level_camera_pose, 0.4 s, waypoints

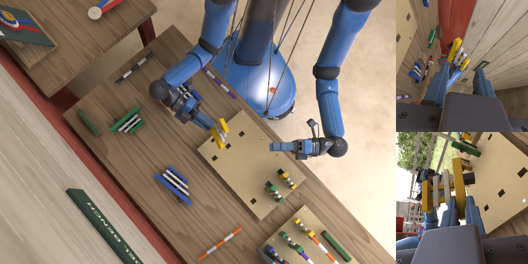R 46 1326 271, 81 28 -52, -48 82 -32, 15. L 279 1304 187, -100 2 0, -2 -100 -8, 40. Base. Camera 1506, 0 98 18, 100 0 0
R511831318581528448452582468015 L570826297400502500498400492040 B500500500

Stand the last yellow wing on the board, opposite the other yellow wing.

R533826317593505463495600501000
